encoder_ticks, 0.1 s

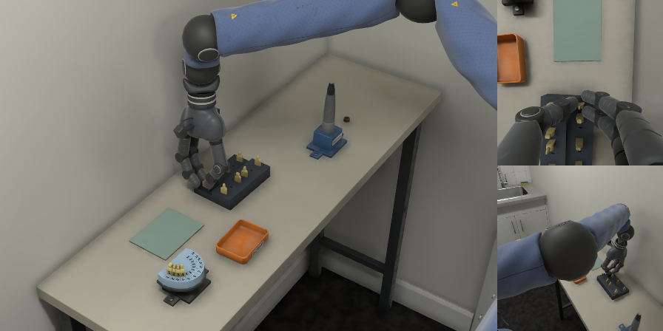R joints 111 14 -118 76 -70 35 143, 879 -15 49, -13 12 -98, 98 17 -11, 5, tips 0 -14 176, 15 11 177, -15 14 178. Torso joints 571. Base. Camera -181 795 1126, 59 -52 -62, -67 -75 0
3311,2207,700,2908,1257,2446,3671,5,0,-14,176,15,11,177,-15,14,178,571,0,0,2048

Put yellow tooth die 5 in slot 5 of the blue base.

3311,2207,701,2908,1256,2447,3671,0,0,-12,175,15,11,177,-15,10,177,571,0,0,2048
